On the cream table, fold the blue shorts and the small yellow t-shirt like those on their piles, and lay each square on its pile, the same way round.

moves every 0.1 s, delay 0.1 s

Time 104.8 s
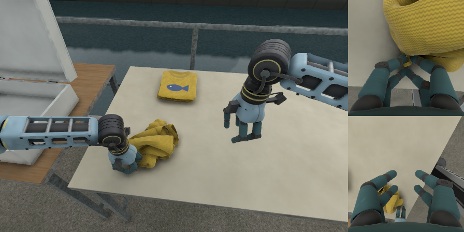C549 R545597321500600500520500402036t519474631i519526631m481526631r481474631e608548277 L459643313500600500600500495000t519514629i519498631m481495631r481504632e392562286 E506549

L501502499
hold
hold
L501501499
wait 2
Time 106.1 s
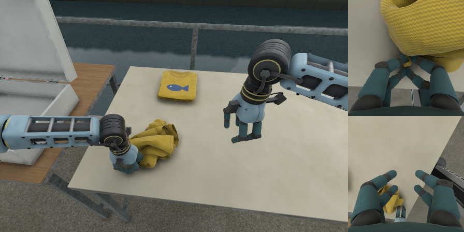C549 R545597321500600500520500402036t519474631i519526631m481526631r481474631e608548277 L460643313500600500600500496000t519514629i519498631m481495631r481504632e393562287 E506549

L499460501
L499446503e495478497
L501439504500501498500
L502436505501501495500
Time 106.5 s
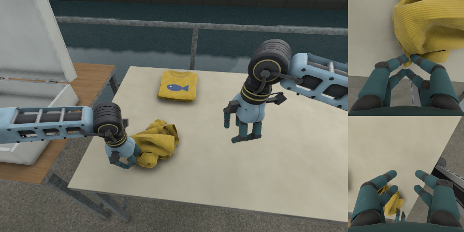C549 R545597320500600500520500402036t519474631i519526631m481526631r481474631e608548277 L459630314500600500600500496000t519514629i519498631m481495631r481504632e391558285 E506549

L504437507502500492500
L506437509502500490500
L509437511502500489500
L512437513502500488500
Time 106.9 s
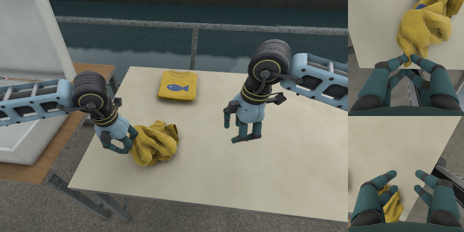C549 R545597320500600500520500402036t519474631i519526631m481526631r481474631e608548277 L461606317511599503599489495000t519514629i519498631m481495631r481504632e387550281 E506549

L514438516503500488500
L515438517503500488500e503483502
L516438518503500488500e506482505
L517438517503500488500
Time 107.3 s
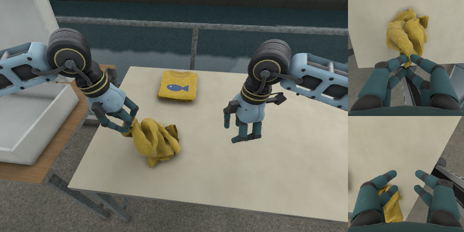C549 R545597320500600500520500402036t519474631i519526631m481526631r481474631e608548277 L466588322523597506597478495000t519514629i519498630m481495631r481504632e387546281 E506549

L517439517503500488500
L517439516503500488500
L516439516504500487500
L515439515505500486500
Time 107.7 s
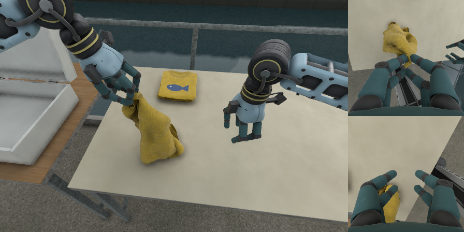C549 R545597320500600500520500402036t519474631i519526631m481526631r481474631e608548277 L471567328536593509593465494000t519514629i519498630m481495631r481504632e390541283 E506549

L514439514506500485500
L513439513506500484500e508485503
L513439513507499484500e508486503
L513440513507499483500e509487504
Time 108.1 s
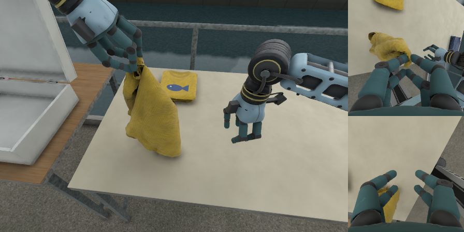C549 R545597320500600500520500402036t519474631i519526631m481526631r481474631e608548277 L477544334553584515585448491000t519515629i519499630m481495631r481504632e394535286 E506549

L513440513507499483500e511488506
L513439513507499483500
L513439513507499484500
L513439512507499484500
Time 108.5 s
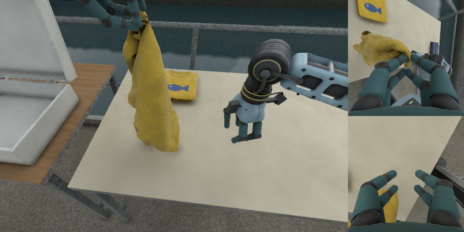C549 R545597320500600500520500402036t519474631i519526631m481526631r481474631e608548277 L481526339566572521575435487000t519515629i519499630m481495631r481504632e397531287 E506549

L513439512507500483500
L513441512507499483500
L511450510506499486500
L509461507505499489500
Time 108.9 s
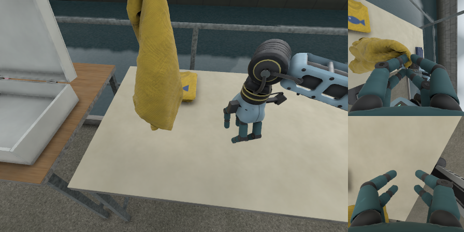C549 R545597320500600500520500402036t519474631i519526631m481526631r481474631e608548277 L486505344578557526562424482000t519515629i519499630m481495631r481504632e403527290 E506549

L505476503
L502488501
hold
L500499499501500499500
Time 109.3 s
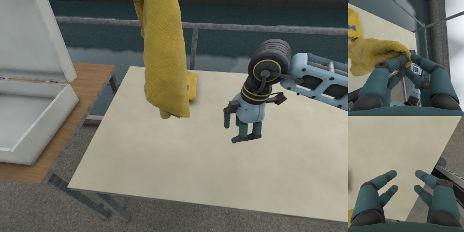C549 R545597320500600500520500402036t519474631i519526631m481526631r481474631e608548277 L487497345581551528557420480000t519515630i519499630m481495631r481504632e406524291 E506549

hold
hold
hold
hold
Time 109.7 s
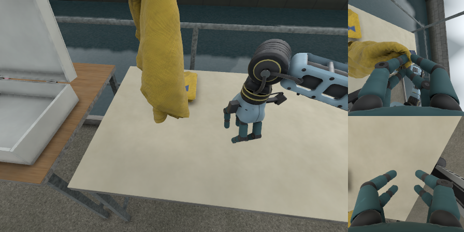C549 R545597320500600500520500402036t519474631i519526631m481526631r481474631e608548276 L487497345582550528556420480000t519515630i519499630m481495631r481504632e406524291 E506549

L500500498
hold
hold
hold
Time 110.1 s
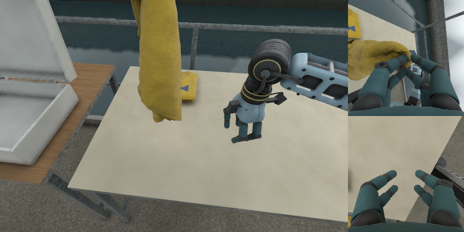C549 R545597320500600500520500402036t519474631i519526631m481526631r481474631e608548276 L487497345582550528556420480000t519515630i519499630m481495631r481504632e406525291 E506549

hold
E500499
E500486
E500462
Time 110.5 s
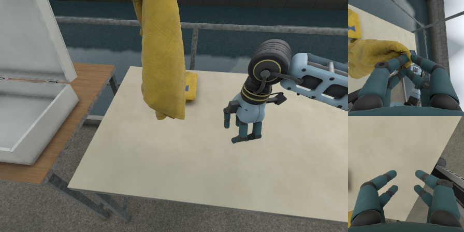C549 R545597320500600500520500402036t519474631i519526631m481526631r481474631e608548276 L487497345582550528556420480000t519515630i519499630m481495631r481504632e406525291 E506549

E500439
E500431
E500446
hold
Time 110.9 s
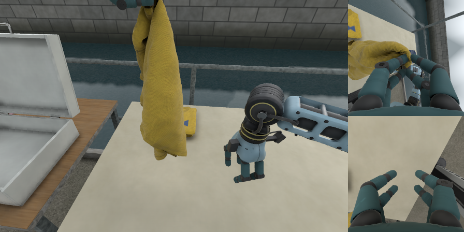C536 R545602318500600500520500402036t519474631i519526631m481526631r481474631e608553274 L487502343582550528556420480000t519515630i519499630m481495631r481504632e406529289 E506536

hold
hold
hold
hold
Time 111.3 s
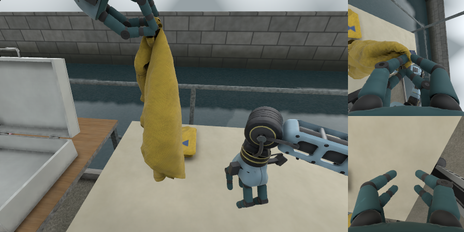C532 R545604317500600500520500402036t519474631i519526631m481526631r481474631e608555274 L487504342582550528556420480000t519515630i519499630m481495631r481504632e406531288 E506532

hold
hold
hold
hold
